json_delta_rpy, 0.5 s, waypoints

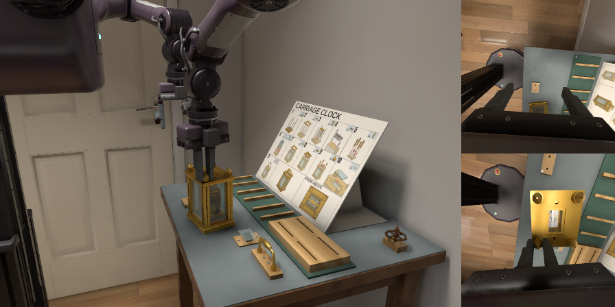R 336 -43 151, 0 0 -100, 96 29 0, 16. L 331 230 222, 0 0 -100, 100 1 0, 91. Base. Camera 168 -739 411, 30 91 -28, 95 -32 0

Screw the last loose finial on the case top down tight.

{"right": {"position": {"x": -1.1, "y": 0.6, "z": -0.1}, "rotation": {"roll": 0.3, "pitch": 0.2, "yaw": -65.9}, "grip": 0.00}, "left": {"position": {"x": -0.5, "y": 0.4, "z": -0.1}, "rotation": {"roll": -0.1, "pitch": 0.1, "yaw": 0.7}}, "base": {"forward": -0.1, "left": 0.0, "turn_left": 0.0}}
